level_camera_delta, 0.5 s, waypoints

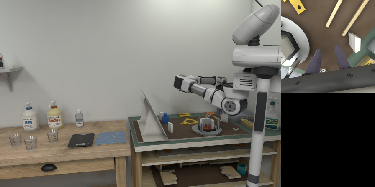R 571 477 1561, 0 100 -1, 65 1 76, 35. Base. Camera 1416, -1 21 98, 100 3 0

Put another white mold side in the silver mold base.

R564519552500503501500 B500500500
